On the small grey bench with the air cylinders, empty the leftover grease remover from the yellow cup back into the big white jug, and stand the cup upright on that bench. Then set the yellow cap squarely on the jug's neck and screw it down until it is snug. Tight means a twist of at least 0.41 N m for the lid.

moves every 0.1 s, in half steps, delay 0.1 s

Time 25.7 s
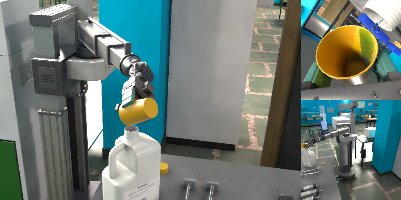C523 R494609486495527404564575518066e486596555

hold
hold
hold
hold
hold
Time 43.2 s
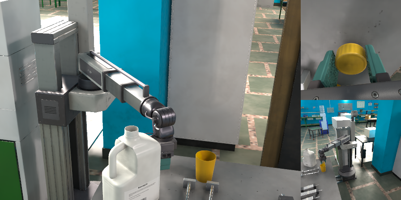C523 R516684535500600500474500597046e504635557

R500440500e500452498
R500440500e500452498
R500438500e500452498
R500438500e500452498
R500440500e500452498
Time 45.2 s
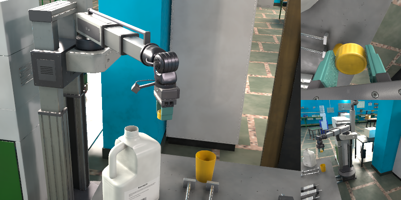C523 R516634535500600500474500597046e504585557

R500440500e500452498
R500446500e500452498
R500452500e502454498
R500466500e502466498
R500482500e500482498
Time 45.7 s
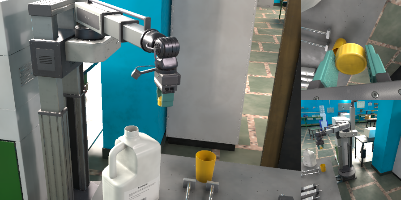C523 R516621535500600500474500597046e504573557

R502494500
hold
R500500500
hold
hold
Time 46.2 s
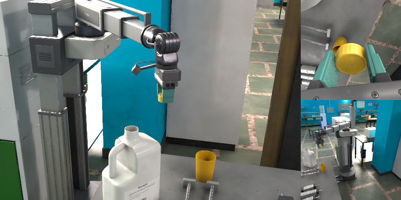C523 R516619535500600500474500597046e504570557

hold
R494500490500494500500
R488500478500488500500
R476500458500476500500
R466500444500468500500
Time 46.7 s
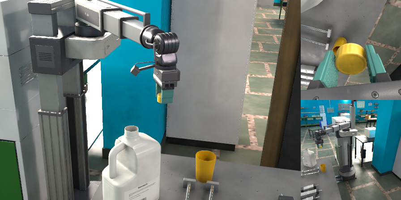C523 R515619533500600500470500595046e503570555

R461500432500462500500
R459500430500460500500
R459500430500458500500
R457500430500458500500
R457500430500460500500
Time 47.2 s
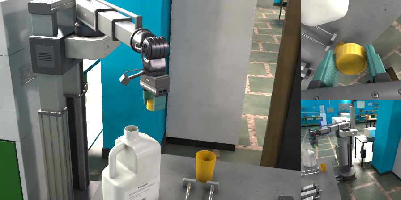C523 R506619517500600500441500581046e495570540

R459500430498460500500
R461500432498460502500
R461500432498458502500
R462500438500462500500
R468500448500468500500
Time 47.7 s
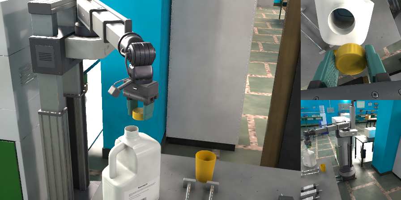C523 R495619500500600500417500555046e487570523

R476500464500478500500
R486500478500486500500
R494500490
R498500496500498500500
hold
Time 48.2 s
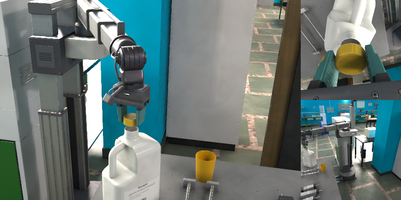C523 R490619491500600500408500539046e483570515

hold
hold
hold
R502500498
hold
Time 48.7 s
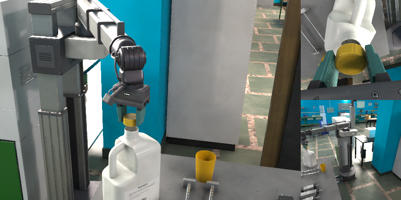C523 R490619491500600500408500539046e482570515

hold
hold
hold
hold
R498500502
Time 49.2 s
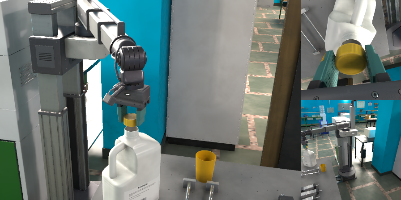C523 R490619491500600500408500539046e483570514

hold
hold
R502500498
hold
hold
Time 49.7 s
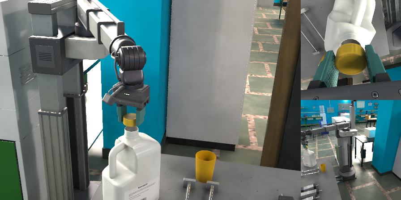C523 R490619491500600500408500539046e483570515

hold
R498500502
hold
hold
R500500498
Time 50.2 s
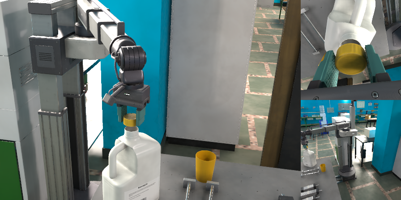C523 R490619491500600500408500539046e482570515

hold
hold
hold
R502500500
hold
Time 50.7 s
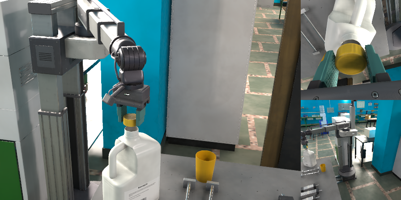C523 R490619491500600500408500539046e482570514

hold
hold
hold
hold
hold
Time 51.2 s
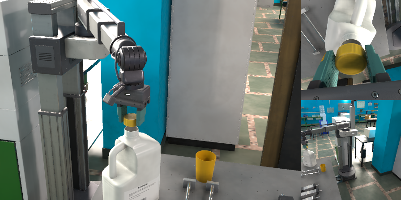C523 R490619491500600500408500539046e483570514

R500506500
R500518500e500518502
R500534500e500534502
R500544500e500544502
R500542500e500542502
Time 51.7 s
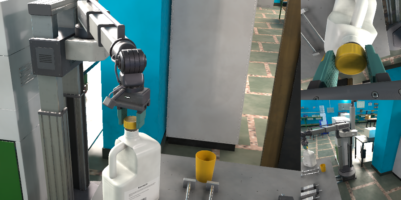C523 R490622491500600500408500539046e483573514

R500528500e500528502
hold
hold
hold
hold
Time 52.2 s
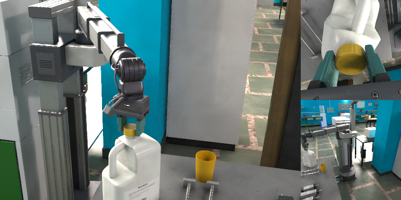C523 R490627491500600500408500539046e483579514

hold
hold
R500504500502540500500
R500504500502582500500
R500504500502606502500
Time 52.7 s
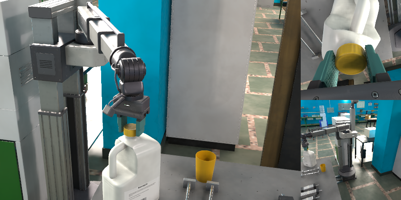C523 R490627491501600500411501546046e483579514

R500504500502608500500
R500504500502608500500
R500504500502608500500
R500504500502610500500
R500504500502610500500
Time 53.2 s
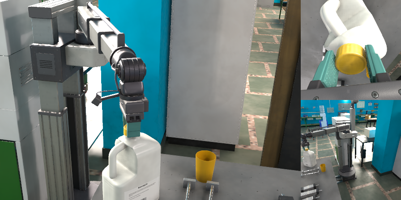C523 R490628491500600499483501599046e483579514

R500502500502608500500
R500502500500608500500
R500502500500608500500
R500502500500608500500
R500502498500608500500
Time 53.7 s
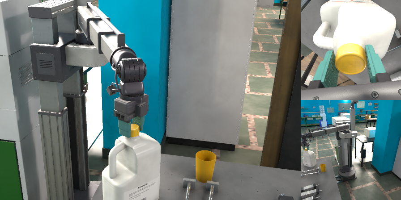C523 R490628491500600500569500572046e483579515

R500502498500608500500
R500502498500608500500
R500502498500610500500
R500502498500608500500
R500500498500602500500
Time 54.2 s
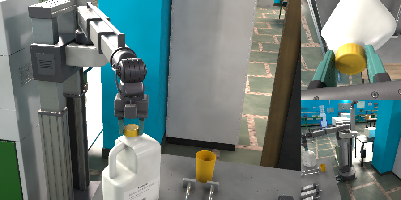C523 R490628491500600500599500487046e483579514

R500500498498568500500
hold
hold
hold
R500500500
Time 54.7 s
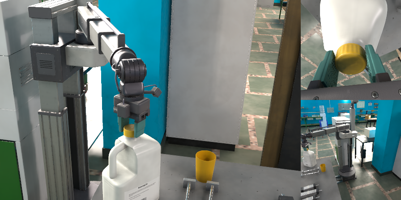C523 R490628491500600500582500442046e483579514

hold
R500502500
R500504500500500500500
R500506500
hold
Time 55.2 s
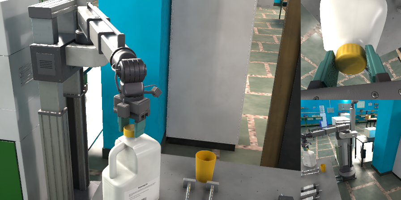C523 R490628491500600500582500442046e483579514

hold
hold
hold
hold
R500506498500536500500
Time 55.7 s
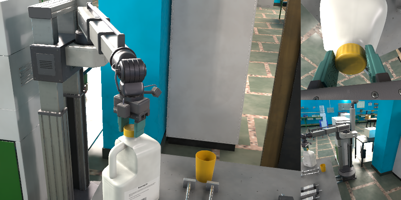C523 R490628491500600500582500442046e483580514

R500506498500572500500
R502506494500500500500
hold
hold
hold
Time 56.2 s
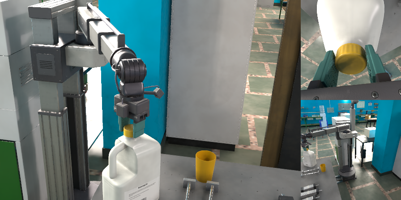C523 R490628491500600500577500436046e483580514

hold
hold
hold
hold
hold
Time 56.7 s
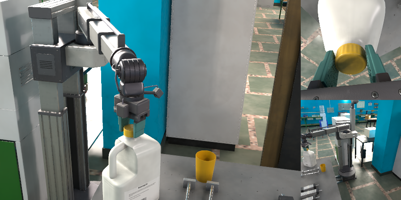C523 R490628491500600500577500436046e483580514

hold
hold
hold
hold
R502506494500546500500
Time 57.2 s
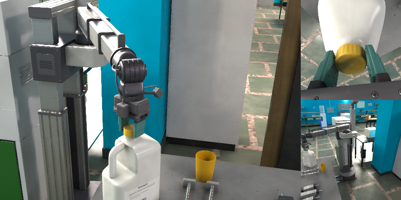C523 R490628491500600501577501437046e483580513

R502506494498590500500
R502506494498614500500
R502506494498616500500
R502506494498618500500
R502506494498614500500
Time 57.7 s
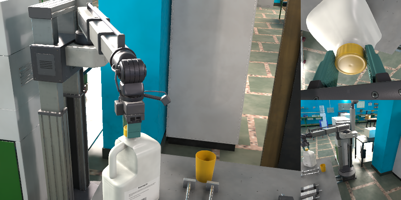C523 R490628491500600501519501402046e483580513

R502504494498592502500
R502504494498566502500
R502504494498536502500
hold
hold
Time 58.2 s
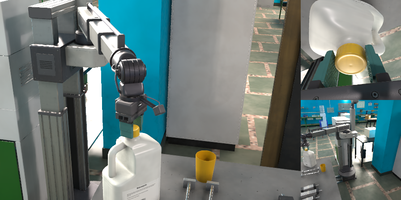C523 R490628491500600501453501412046e483580514

hold
hold
hold
hold
R500506496
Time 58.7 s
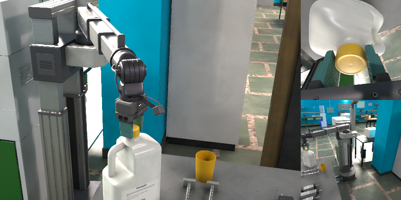C523 R490628491500600501453501412046e483580514

hold
hold
hold
R500506494500510500500
R500506494500518502500
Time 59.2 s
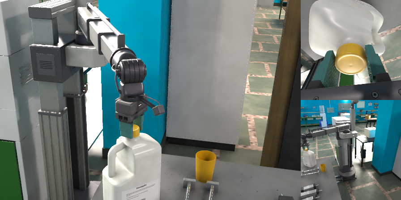C523 R490628491500600500453500412046e483580514

hold
hold
hold
hold
hold
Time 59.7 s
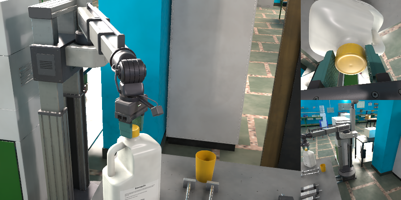C523 R490628491500600500447500415046e483580513

hold
hold
R502506494500504500538
hold
hold
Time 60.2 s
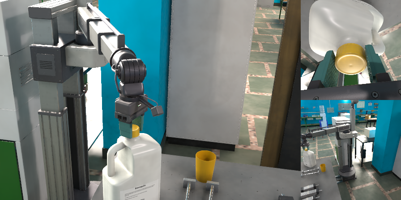C523 R490628491500600500447501415046e483580513

hold
hold
R498496504
hold
hold
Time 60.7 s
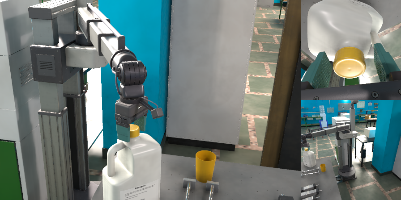C523 R490629490500600501446501416076e483580514

hold
hold
hold
hold
hold
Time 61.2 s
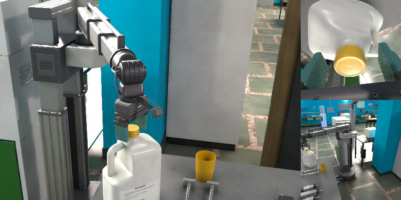C523 R490629490500600500446500416084e483580514

R500494500
R500482500e502482500
R500464500e502466500
R500448500e502454500
R500440500e502450500
